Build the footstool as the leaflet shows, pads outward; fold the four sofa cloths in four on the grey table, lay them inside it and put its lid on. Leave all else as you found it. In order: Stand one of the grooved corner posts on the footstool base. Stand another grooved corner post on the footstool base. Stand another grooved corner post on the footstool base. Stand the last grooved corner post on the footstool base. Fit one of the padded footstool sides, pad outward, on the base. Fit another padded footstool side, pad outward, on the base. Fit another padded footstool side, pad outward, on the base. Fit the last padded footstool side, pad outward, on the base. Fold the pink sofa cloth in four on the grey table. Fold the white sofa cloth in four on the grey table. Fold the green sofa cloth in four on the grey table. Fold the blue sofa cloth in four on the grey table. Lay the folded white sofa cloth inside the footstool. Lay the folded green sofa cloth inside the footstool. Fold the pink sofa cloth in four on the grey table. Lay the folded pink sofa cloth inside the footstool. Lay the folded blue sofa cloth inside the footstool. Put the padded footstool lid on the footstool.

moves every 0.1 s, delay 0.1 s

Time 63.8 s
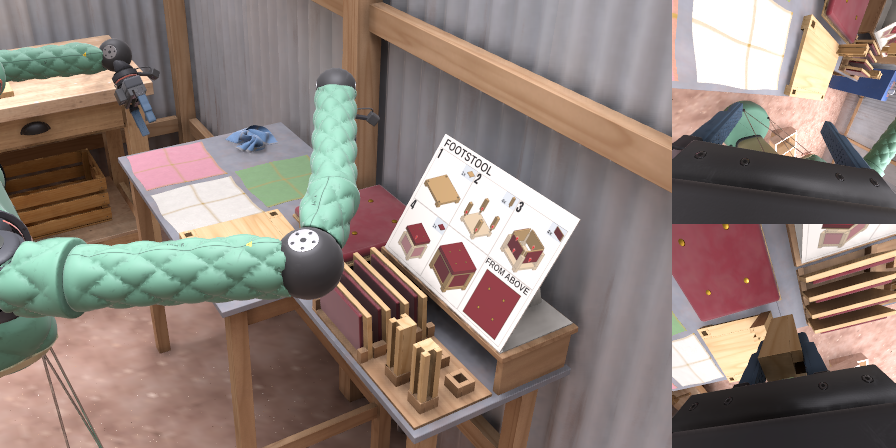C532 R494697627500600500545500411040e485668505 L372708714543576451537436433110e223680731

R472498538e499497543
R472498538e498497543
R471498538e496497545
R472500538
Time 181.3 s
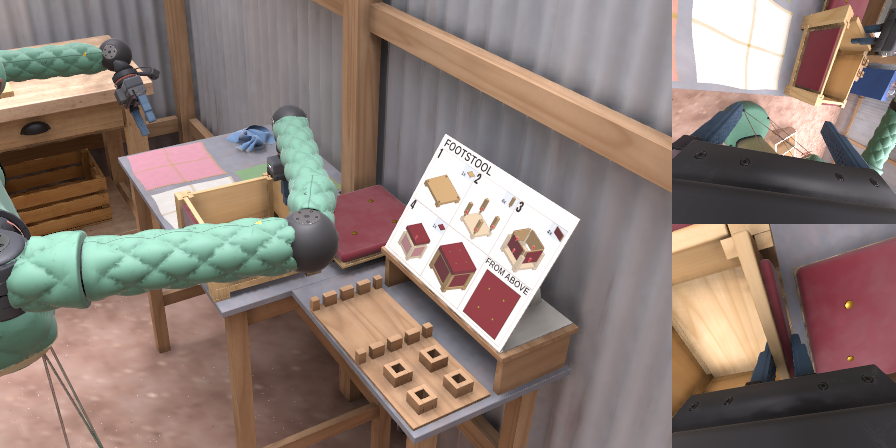C532 R470736663500600500589500545021e483682536 L372708714543576451537436433110e223680731

R500503498
R500503499e499501505
R500504499
R499504499
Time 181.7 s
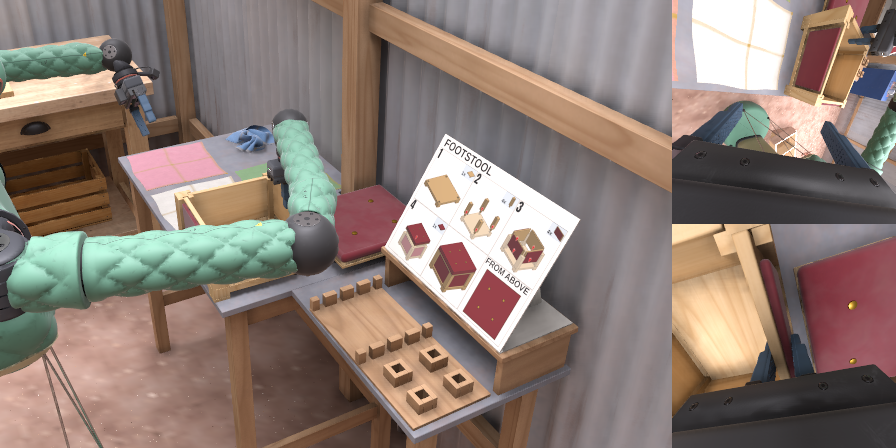C532 R470738663500600500589500545021e483682536 L372708714543576451537436433110e223680731

R499504498
R500503499
R500504499
R500506499
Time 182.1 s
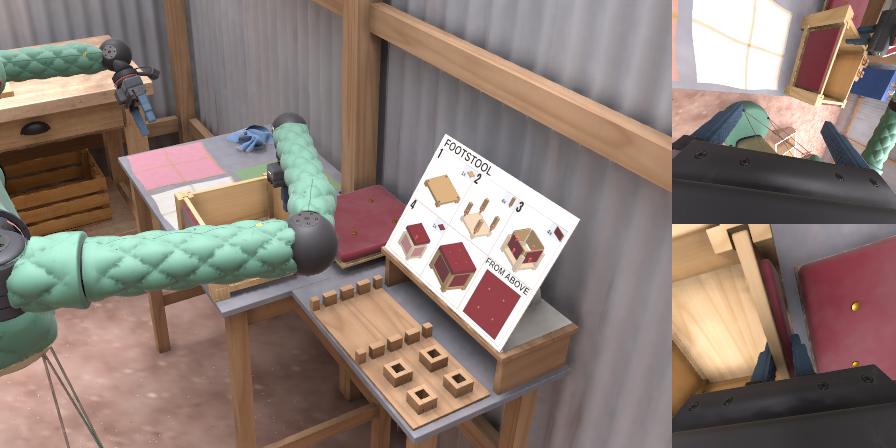C532 R470740663500600500589500545021e482683536 L372708714543576451537436433110e223680731

R500509499
R500510499
R500499499
hold
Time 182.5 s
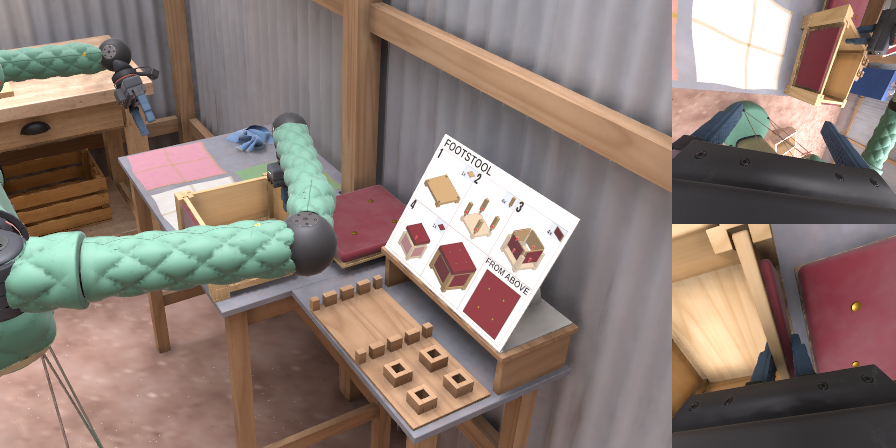C532 R470740663500600500589500545021e482684537 L372708714543576451537436433110e223680732

hold
hold
hold
hold
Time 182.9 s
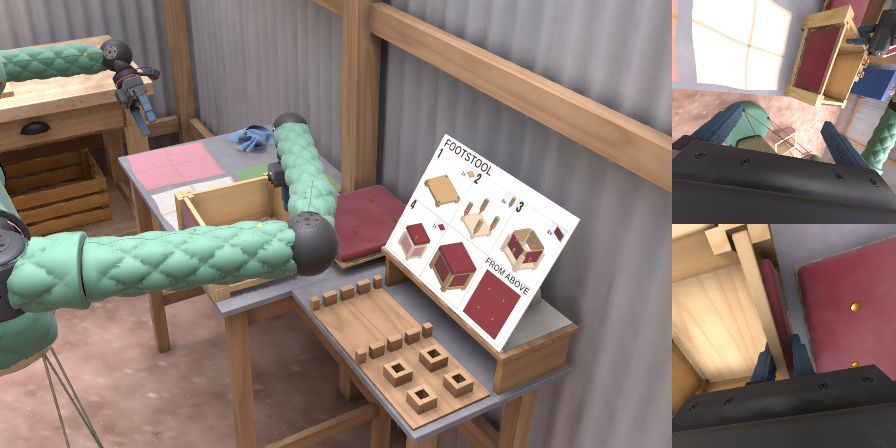C532 R470740663500600500590500545021e483684536 L372708714543576451537436433110e223680731

R499498499
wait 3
R500498498500500500513
hold
hold
